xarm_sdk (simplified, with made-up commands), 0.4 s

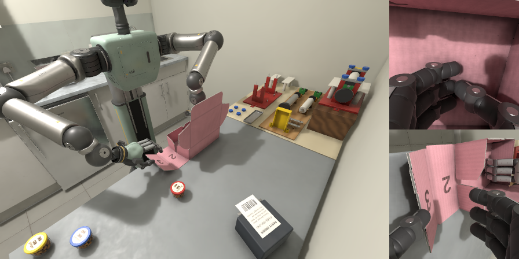R 500 -238 88, 1 81 -59, 2 59 81, 45, tips 0 -37 146, 23 26 147, 0 26 147, -23 26 147. L 507 59 17, 1 6 -100, 1 100 6, 0, tips 0 9 142, 23 -3 143, 0 -5 144, -23 -3 144. Base. Camera 1010 -502 613, -56 58 -59, 74 68 -4
right.set_servo_cartesian([500.3, -237.9, 88.3, 126.0, -0.3, 178.8])
right.set_gripper_position(304)
right.move_thumb(0.0, -37.1, 146.2)
right.move_index(23.0, 25.8, 146.6)
right.move_middle(0.0, 25.7, 146.6)
right.move_ring(-23.0, 25.7, 146.8)
left.set_servo_cartesian([507.3, 58.8, 17.2, 176.5, 0.5, 179.6])
left.set_gripper_position(0)
left.move_thumb(0.0, 8.6, 141.8)
left.move_index(23.0, -2.5, 143.2)
left.move_middle(0.0, -4.9, 143.5)
left.move_ring(-23.0, -2.7, 143.6)
base.move(0.0, 0.0, 0.0)

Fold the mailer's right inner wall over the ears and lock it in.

right.set_servo_cartesian([500.4, -262.7, 49.4, 127.9, -0.5, 178.9])
right.set_gripper_position(394)
right.move_thumb(0.0, -42.8, 144.8)
right.move_index(23.0, 29.1, 145.6)
right.move_middle(0.0, 29.1, 145.6)
right.move_ring(-23.0, 29.0, 145.8)
left.set_servo_cartesian([507.2, 58.4, 8.4, 177.0, 0.4, 179.5])
left.move_thumb(0.0, 2.5, 141.0)
left.move_index(23.0, -4.7, 144.6)
left.move_middle(0.0, -4.9, 144.7)
left.move_ring(-23.0, -4.8, 144.7)
base.move(0.0, 0.2, 0.1)
